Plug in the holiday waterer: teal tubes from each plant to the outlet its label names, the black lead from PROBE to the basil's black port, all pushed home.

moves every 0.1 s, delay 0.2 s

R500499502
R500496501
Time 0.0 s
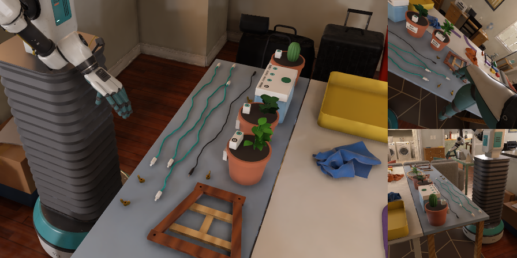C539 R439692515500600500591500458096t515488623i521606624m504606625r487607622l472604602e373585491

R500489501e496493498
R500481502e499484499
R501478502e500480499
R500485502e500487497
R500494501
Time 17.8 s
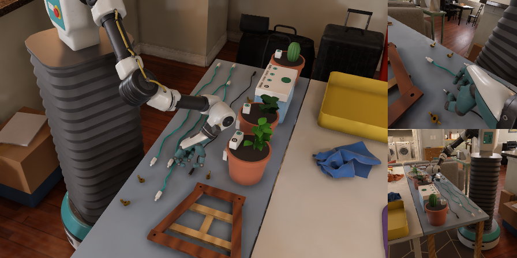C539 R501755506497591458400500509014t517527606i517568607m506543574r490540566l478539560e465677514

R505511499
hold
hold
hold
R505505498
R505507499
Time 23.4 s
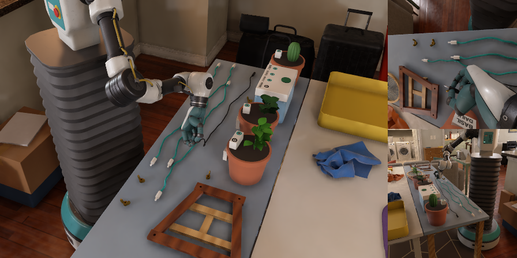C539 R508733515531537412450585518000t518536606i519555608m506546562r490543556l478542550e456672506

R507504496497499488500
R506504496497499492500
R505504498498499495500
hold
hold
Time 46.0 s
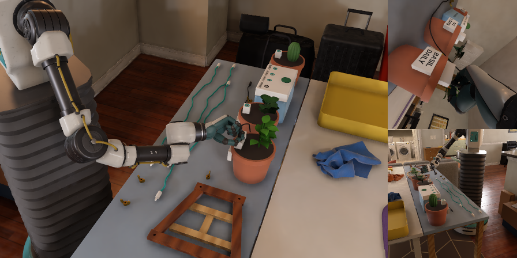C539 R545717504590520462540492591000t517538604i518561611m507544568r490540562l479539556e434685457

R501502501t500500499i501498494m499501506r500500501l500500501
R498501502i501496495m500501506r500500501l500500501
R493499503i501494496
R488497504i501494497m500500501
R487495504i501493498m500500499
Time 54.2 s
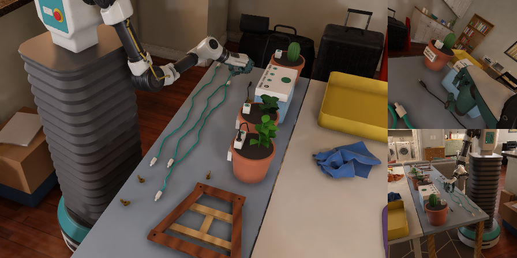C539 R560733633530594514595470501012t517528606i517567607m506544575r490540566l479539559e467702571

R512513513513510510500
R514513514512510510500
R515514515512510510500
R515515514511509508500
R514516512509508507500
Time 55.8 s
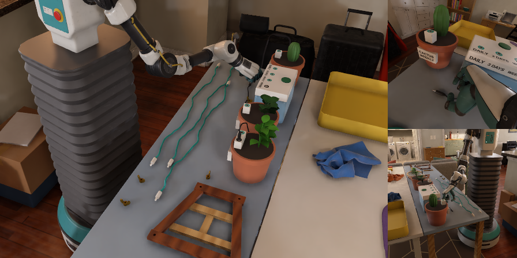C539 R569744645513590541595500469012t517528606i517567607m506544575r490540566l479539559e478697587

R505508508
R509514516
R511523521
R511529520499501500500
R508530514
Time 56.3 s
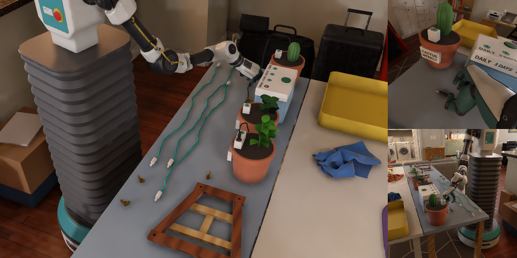C539 R572749649513591540595500469012t517528606i517567607m506544575r490540566l479539559e480695594

R506528507
R504522501
R504516501
R504512502
R504510502
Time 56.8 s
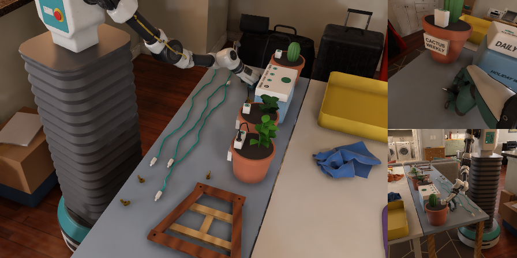C539 R573759652513591540595500468012t517528606i517567607m506544575r490540566l479539559e483690602

R504507503
hold
hold
R504506502t500504501i500496501
hold
Rt500504500i500495500
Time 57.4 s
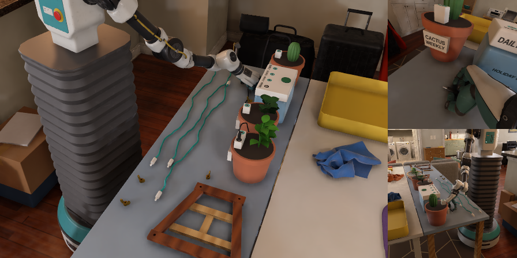C539 R573760652513591540595500468012t517528606i517567607m506544575r490540566l479539559e483690603

Ri501495500
Rt500502500i501495500
Rt500498500i501495500
Rt500496500i501495500
Ri500495500
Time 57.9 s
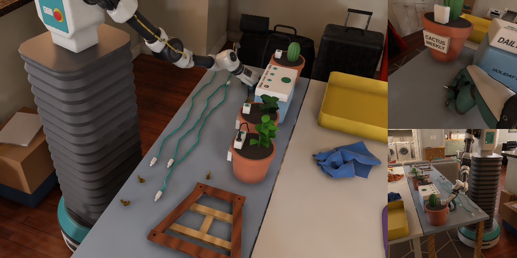C539 R573760652514591540595500468004t518532606i519559608m506543574r490540566l479539559e483690603

Ri500495500
Ri500495500
Rt501511496i502491494m500500498r500500499l500501499
Rt502523489i504482486m500500497r500500497l501500498
Rt503526486i505481483m500500497l501500497
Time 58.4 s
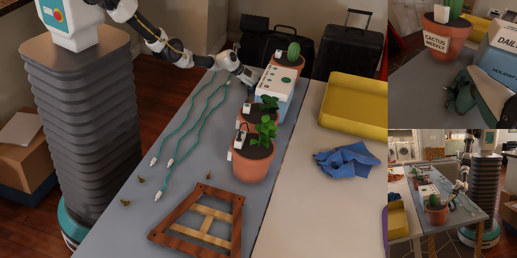C539 R573760652513591540595500468002t518530606i520552607m506543574r490540566l479539559e483690603

Rt503527483i505478479m500500497r500500497l501500497
Rt503526481i506476477m500500497r500500497
Rt503523484i506478480m500500497r500500497l500500498
Rt503525482i506476477m500500497r500500497l500500498
Rm500500497r500500497l500501498
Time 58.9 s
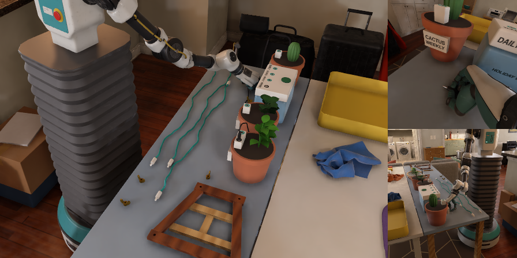C539 R573760652513591540595500468000t518535606i519553608m506544569r490540561l479539555e483690603

Rt503524481i507475476m500500497l500501498
R505506502m500500497r500501498l500501498
R506503502
R506497501m500501498l500501499
R506486500499499499500t503523482r499501499l500501499
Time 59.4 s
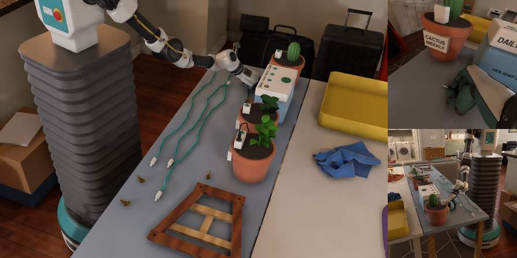C539 R573760652513591540595500468000t519536606i519554608m506544564r491541558l479540552e483690603

R505476498497498499500t501520485i506477479m500501498r499501498
R502474495493495497500t500516489i505480484m500501498l500501498
R500476492488491496500t499512492i504483487m500501498r500501498
R499482491486489495500l500501499
R499487491485489495500t501516489i505480484r500502500
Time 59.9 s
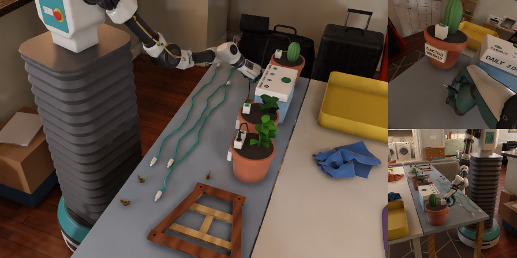C539 R573748649515594532597494475000t519535606i519554608m506545561r490542555l478542550e480694596

R499491490485489495500t501516489m500500501
R499491489485489495500t500512492i504484488m501500500r500501500
R499492488485490496500t499509494i503487490
R499492488484490496500m500500501l500500501
R500492488484490496500t500509494
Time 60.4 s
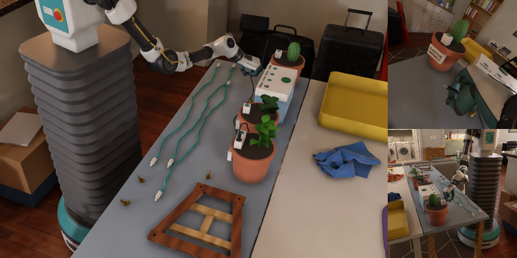C539 R571741642519598509598481497000t518535606i519554608m507546561r490544555l478543550e478696590

R499491488485490495500
R499491487485490495500
R499491486484490496500
R500490486484490496500
R500489486485490495500
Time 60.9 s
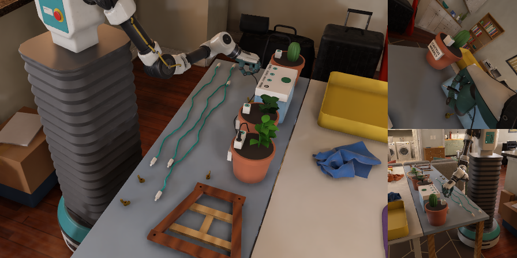C539 R570735634527595486595476521000t518535606i519554608m507546562r490544555l477543550e476698585

R501489485485490495500
R502487484485491495500
R503486482485491495500
R503486480484491495500
R505485478484491495500
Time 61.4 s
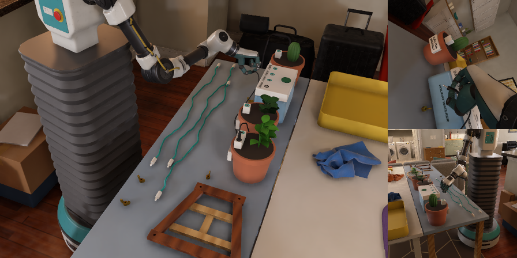C539 R570726624540585466587476543000t518535606i519554608m507546562r490544555l477543550e475699577

R507484476484491495500
R509482474484492494500
R509482473483493494500
R510481473483494494500
R510481474483494494500
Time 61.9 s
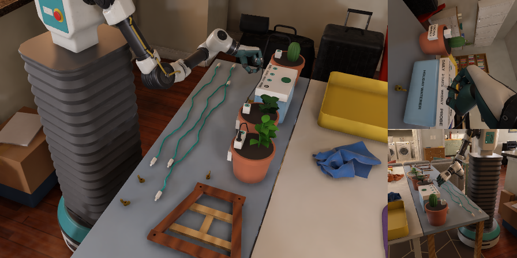C539 R573716611554568451577483561000t518535606i519554608m507546562r490544555l477543550e477697564

R511480474483494494500t500512493i504484488r500500501l501499500
R510481476483495494500t500515490i504482485
R509485480485496494500t501518488i505479483
R508490485488497495500t502520486i506477480
R507497489491498497500t502523483i506476477
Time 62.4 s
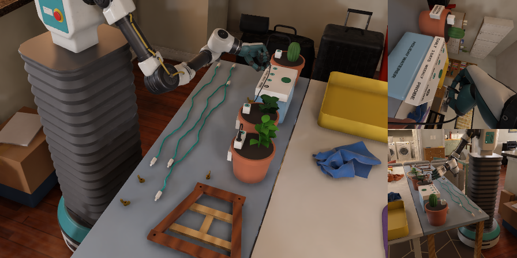C539 R577705598565548440570494571000t518535606i519554608m507546562r490543556l478542551e480692552

R505504493493498498500t503524482i507475476
R504506497
Rt502520486i506477479r500500499
Rt500516489i505480483m500500498r499501498l500501499
Rt499511492i504483487
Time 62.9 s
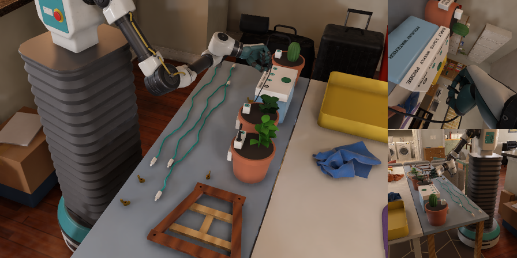C539 R579703593569537437567500574000t519536606i519554608m507546562r490543556l478542551e481689547

R502503500t499508495i503486490m500500499
hold
Rm500500501r500500501l500500501
hold
hold
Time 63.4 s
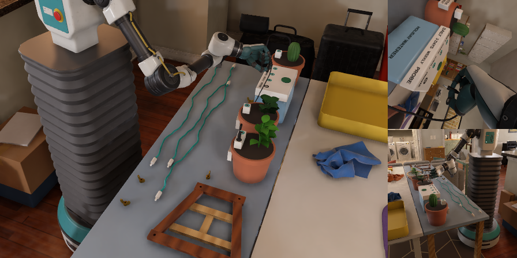C539 R578703593569537437567500574000t518535606i519554608m507546561r489544555l478543550e481689547

R503502502
hold
hold
R503503500
hold
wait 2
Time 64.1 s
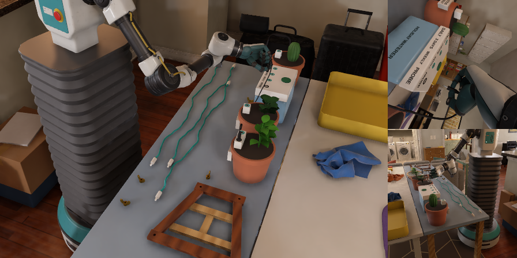C539 R579703593569537437567500574000t518535606i519554608m507546562r490544556l477543550e481689547

hold
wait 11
R504510499495500500500
R505518497491500499500
R506524497489500499500
R505524498491500499500
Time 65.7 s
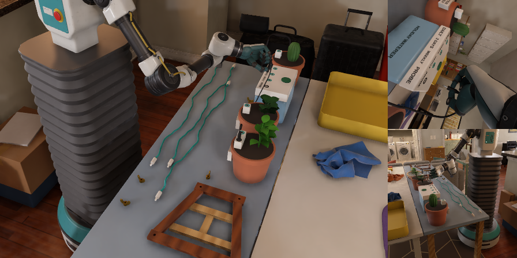C539 R579704592569534436567503574000t518535606i519554608m507546562r490544556l477543550e480691549

R504521499495500500500
R503518500
hold
R502506500
hold
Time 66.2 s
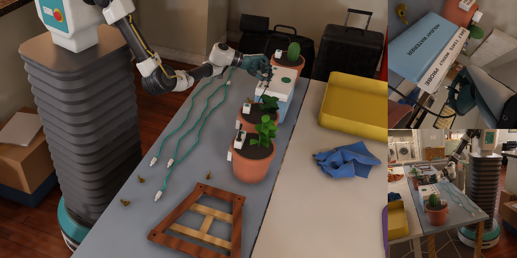C539 R580713591569527433568510573000t518535606i519554608m507546562r490544556l477543550e478693553

hold
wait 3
R503503502
R503504504
hold
R503504502
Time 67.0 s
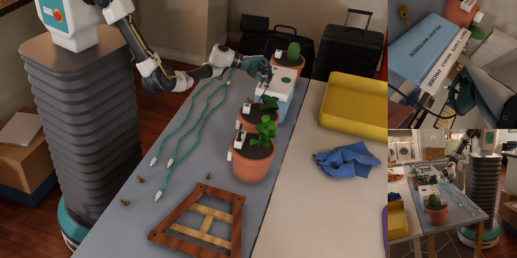C539 R580714592569527433568510573000t518535606i519554608m507546562r490544556l477543550e478694553

R503505501
R502507500
R502508500502500498500
R501507499505500496500
R501507499505500496500
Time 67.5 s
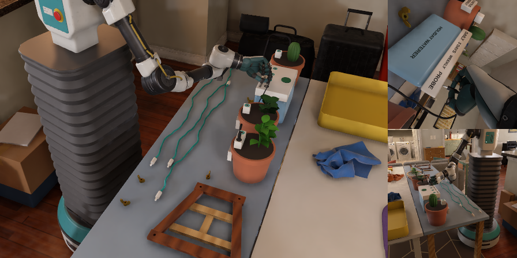C539 R580715592569527433568509573000t518535606i519554608m507546562r490544556l477543550e477694554

R502507499503500497500
Rt501511493i503485488m500499501r500499500l501499500
Rt501514491i504483486
Rt502516490i505480484m500500501
Rt501513492i504483487m500501500
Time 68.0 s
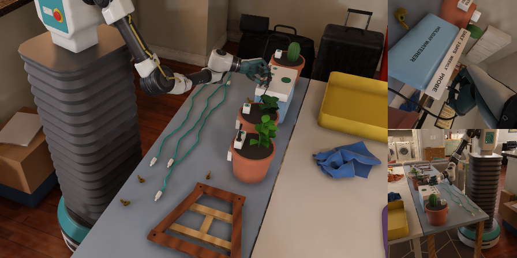C539 R580717591570527434568502573000t517535606i519554608m507545562r490543556l478542551e476694553

Rt501510494i504485489
R502506500502500499500t501509494i503486490
R501513498505500495500
R501516497506500494500t501510494i503485489
R501514498t502513492i504483487
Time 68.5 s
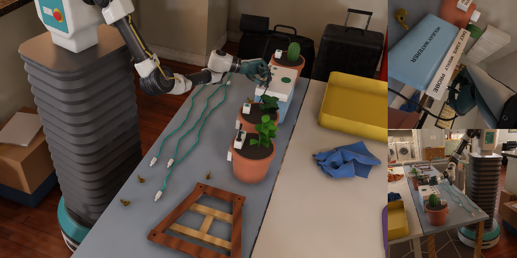C539 R580717591571527435568497573000t517535606i519554608m507546562r490543556l478542551e476694552

Rt502516490i504480484m500499500
Rt503519488i505478481
Rt504521485i506476478
Rt505524483i507474475
R502506500
R503502501
R503500501500500500500
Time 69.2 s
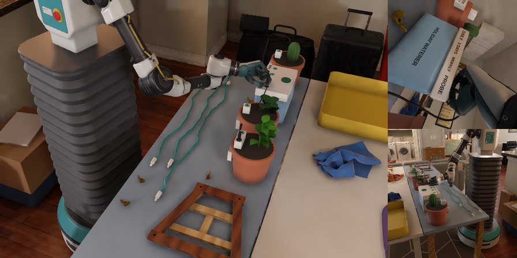C539 R579719591572527436568493573000t516536606i519554608m507545562r490543556l478542551e476694552

R503499501
R503499501t504523483i507475476
hold
hold
Rt502514492i504484489
R503501501t500501499i500498499
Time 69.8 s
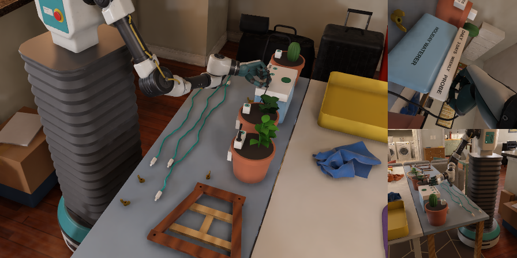C539 R579718591572527436568493573000t518535606i519554608m507545562r490543556l478542551e475694551

R503502501t500498500i500502500
R503503501t500496501i500504500
R503504501t499494501i499508500m500499502r500499502l500499501
R502504501t499494501i499508500m500499506r500498504l500499503
R500504503t499498499i499504499r500499503l501498506
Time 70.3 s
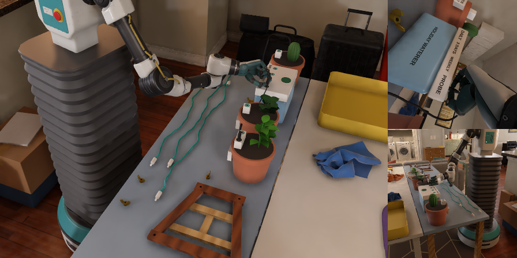C539 R580718591572527436568493573005t518531607i518559608m507544563r490543556l478541551e476694551

R498502505t500502499m500500506r500499506l501500504
R494499508i500499500m500500506l501500502
R492496510m500500505r500500504l500500502
R491495510t500501500m500500502r500500502
R492494510t500501500m500500502r500500502
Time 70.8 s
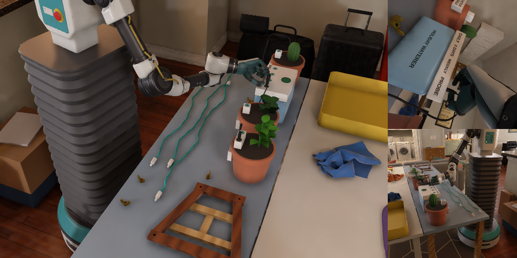C539 R577716594572527436568493573007t517530606i518563608m507543572r490541563l478540556e474695552

R495495508l501500502
R497496506
Rr500499501
Rl500499501
hold
